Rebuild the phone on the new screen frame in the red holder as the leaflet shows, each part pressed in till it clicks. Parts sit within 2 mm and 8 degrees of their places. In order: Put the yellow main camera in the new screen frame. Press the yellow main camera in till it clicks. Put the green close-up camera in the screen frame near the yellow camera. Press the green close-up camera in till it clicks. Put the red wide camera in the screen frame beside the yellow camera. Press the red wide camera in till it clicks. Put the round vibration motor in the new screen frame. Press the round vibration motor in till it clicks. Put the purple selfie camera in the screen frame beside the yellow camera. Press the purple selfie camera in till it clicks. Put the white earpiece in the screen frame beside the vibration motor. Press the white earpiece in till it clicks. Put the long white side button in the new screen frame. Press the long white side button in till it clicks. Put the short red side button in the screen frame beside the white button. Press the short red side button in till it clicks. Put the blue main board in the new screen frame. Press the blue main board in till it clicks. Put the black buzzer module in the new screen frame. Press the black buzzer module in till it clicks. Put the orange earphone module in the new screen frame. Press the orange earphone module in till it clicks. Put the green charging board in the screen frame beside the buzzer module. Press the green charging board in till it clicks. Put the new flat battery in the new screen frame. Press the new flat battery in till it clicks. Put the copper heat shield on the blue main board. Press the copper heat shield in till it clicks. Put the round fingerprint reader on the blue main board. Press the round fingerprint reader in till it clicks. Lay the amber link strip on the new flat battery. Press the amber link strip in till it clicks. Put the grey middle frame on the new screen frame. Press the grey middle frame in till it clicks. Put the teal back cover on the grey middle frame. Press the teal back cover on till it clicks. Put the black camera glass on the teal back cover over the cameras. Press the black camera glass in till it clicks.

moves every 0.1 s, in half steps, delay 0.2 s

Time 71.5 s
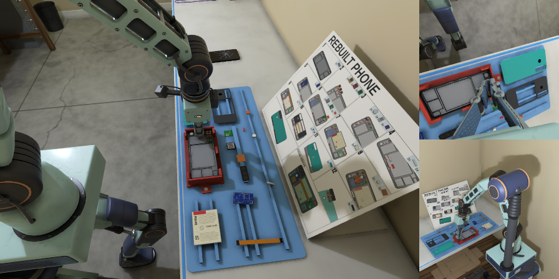C551 R486633368497597523489476597007e435503320

hold
hold
R500498500498500502500
R498492502492500500500
R495492503484500499500
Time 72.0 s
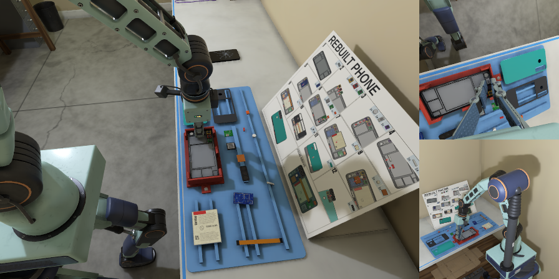C551 R486633368497597523489476597013e435503320

R493496503474500497500
R493500503472500496500
R495500503476500497500
R498498502486500497500
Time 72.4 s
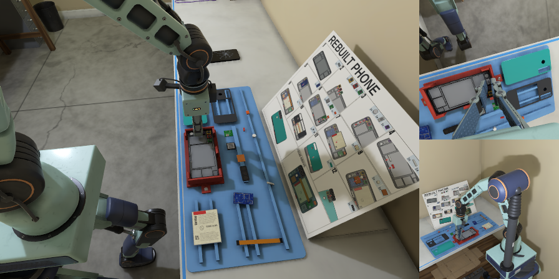C551 R486632368498599512489488599012e434503323

R500500500494500499500
hold
hold
hold
